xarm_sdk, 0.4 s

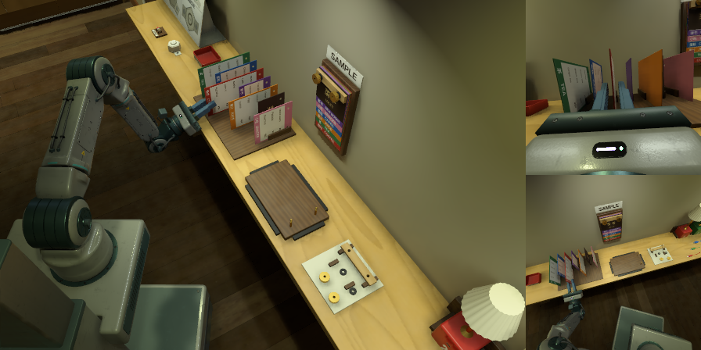R 617 -268 60, 45 -82 34, -87 -49 -1, 18. Base. Camera -407 -466 984, 61 2 -79, 1 -100 -1
arm.set_servo_cartesian([617.3, -268.1, 60.1, -2.3, -70.0, 121.2])
arm.set_gripper_position(140)
base.move(0.0, 0.0, 0.0)

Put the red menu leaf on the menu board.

arm.set_servo_cartesian([619.5, -272.0, 59.0, -2.2, -70.2, 121.3])
